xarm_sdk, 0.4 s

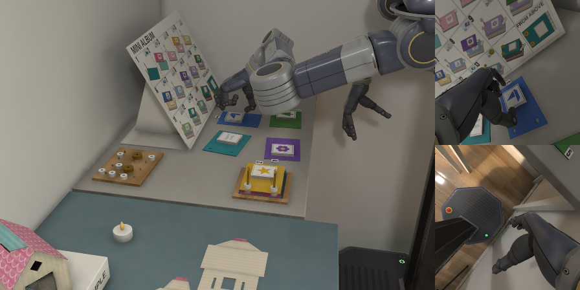R 102 -169 761, -65 4 -76, 76 7 -64, 96, tips 15 -12 123, 21 106 124, 4 106 125, -13 107 122, -28 104 102. L 499 -48 827, 0 1 -100, -100 0 0, 36, tips 15 -12 112, 15 -82 113, 7 -43 74, -10 -40 66, -21 -39 59. Base. Camera 273 1249 1401, 19 -87 -46, -98 -21 0
right.set_servo_cartesian([102.5, -169.4, 761.4, -139.8, -4.7, 91.6])
right.set_gripper_position(850)
right.move_thumb(14.9, -12.0, 123.1)
right.move_index(21.1, 105.7, 124.2)
right.move_middle(3.9, 106.3, 125.3)
right.move_ring(-12.5, 106.7, 121.6)
right.move_little(-28.2, 104.4, 102.2)
left.set_servo_cartesian([499.3, -47.7, 827.1, -180.0, 0.4, -89.9])
left.set_gripper_position(320)
left.move_thumb(15.4, -11.6, 112.3)
left.move_index(15.2, -82.1, 113.1)
left.move_middle(6.6, -43.2, 74.4)
left.move_ring(-9.7, -40.1, 66.0)
left.move_little(-21.0, -39.4, 59.3)
base.move(0.0, 0.0, 0.0)

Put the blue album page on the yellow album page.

right.set_servo_cartesian([102.5, -169.7, 761.4, -139.8, -4.7, 91.6])
left.set_servo_cartesian([499.0, -48.3, 810.5, -180.0, 0.4, -89.9])
left.set_gripper_position(322)
left.move_thumb(15.5, -11.5, 112.3)
left.move_index(15.2, -82.5, 113.2)
left.move_middle(6.6, -43.3, 73.7)
left.move_ring(-9.8, -40.1, 65.5)
left.move_little(-21.5, -39.5, 58.8)
